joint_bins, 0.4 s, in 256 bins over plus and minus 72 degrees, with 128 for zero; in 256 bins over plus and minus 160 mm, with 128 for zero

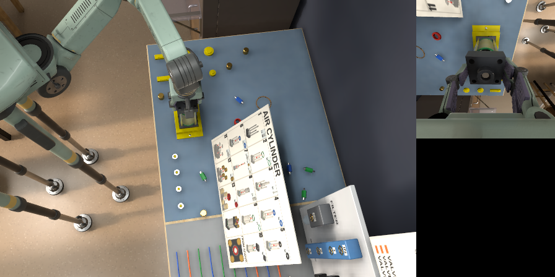R joints -4 116 77 107 64 102 17, 492 -335 994, 9 13 -99, -83 56 0, 65. Torso joints 617. Base. Camera 224 -694 1938, 24 23 -95, 74 -68 2

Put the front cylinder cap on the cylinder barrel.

128 125 132 131 131 124 126 105 128 128 128 128
